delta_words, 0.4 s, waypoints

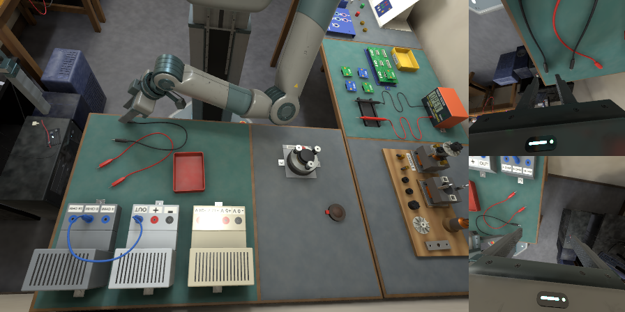R -435 489 330, 0 100 0, -100 0 -1, 128. L -259 667 455, -61 79 4, -7 0 -100, 44. Base. Camera 722, 13 89 43, 99 -14 0

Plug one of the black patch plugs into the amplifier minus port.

R right 0 tipaway 0 L down 7 tipaway 0 B500500500
